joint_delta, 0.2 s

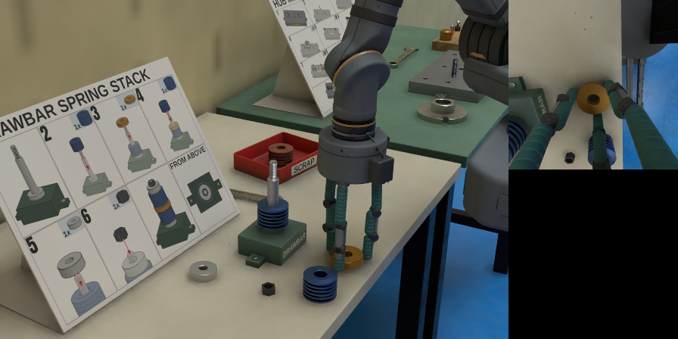R joints 38 -101 35 126 -5 22 -69, 321 179 19, 0 1 -100, -80 -59 -1, 52. Torso joints 751. Camera -71 1151 631, 45 -79 -41, -87 -50 0

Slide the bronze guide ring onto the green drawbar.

R488511451505485551490491
